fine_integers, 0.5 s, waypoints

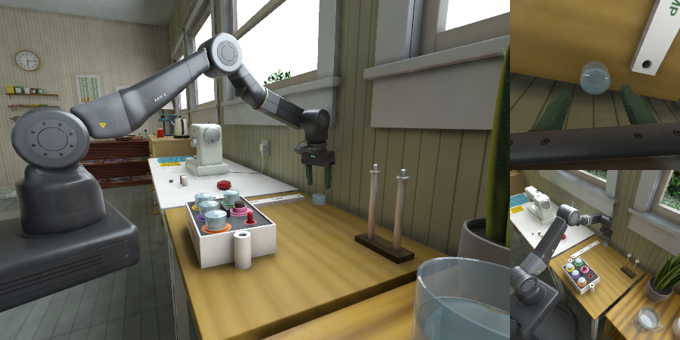R 783 -147 75, 14 0 -99, 1 100 0, 65. Base. Camera 13 -668 298, 65 73 -19, 74 -67 -1
78319,-14665,7467,169,30038,22,6503,0,0,0

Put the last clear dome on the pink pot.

78197,-14576,2522,170,30031,18,6503,-5,20,0
